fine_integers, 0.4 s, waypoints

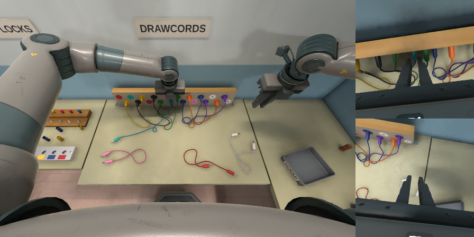R 503 -334 206, 21 0 -98, 0 -100 0, 20. L 620 32 75, 20 0 -98, 1 -100 0, 17. Base. Head 0 56. Camera 128 -2 664, 55 0 -83, 0 -100 0
50345,-33360,20573,-31211,-10,-3263,2015,62032,3236,7533,-31233,-212,-3179,1684,0,0,0,-6,9779

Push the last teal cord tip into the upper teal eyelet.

50248,-33352,20636,-31212,-11,-3273,2015,55562,8589,10692,-29357,-8881,-3022,2584,-7,-2,0,-4,9778
